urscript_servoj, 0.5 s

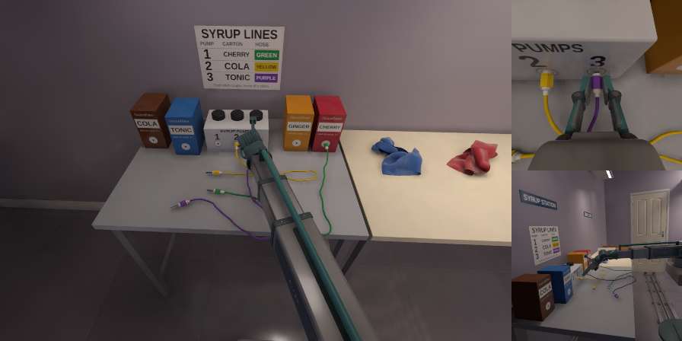R joints -19 91 114 90 158 48 24, 846 203 881, 74 -5 -67, 2 -100 9, 19. Torso joints 530. Base. Head 2 44. Camera 35 173 1523, 72 3 -70, 4 -100 0
servoj([-0.3279, 1.5909, 0.114, 0.090, 2.7497, 0.8352, 0.4231])
rq_move(204)
set_torso([0.530])
set_base([0.000, 0.000, 0.0000])
set_head([0.0364, 0.7735])

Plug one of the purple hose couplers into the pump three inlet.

servoj([-0.3263, 1.5865, 0.115, 0.092, 2.7386, 0.8148, 0.4320])
rq_move(255)
set_base([0.000, 0.000, -0.0001])
set_head([0.0375, 0.7735])
